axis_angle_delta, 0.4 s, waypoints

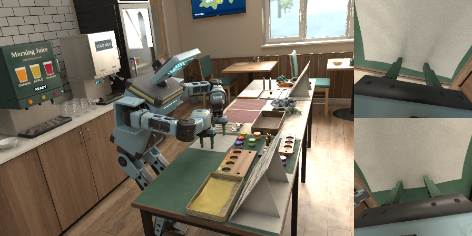R 375 32 18, -1 0 -100, 100 0 -1, 55. L 383 238 18, 0 0 -100, -100 1 0, 55. Base. Camera 994 -1409 769, -46 82 -33, 89 45 -12

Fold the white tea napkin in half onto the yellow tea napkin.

right position: 0.0 0.0 -0.7
left position: 0.0 0.0 -0.8
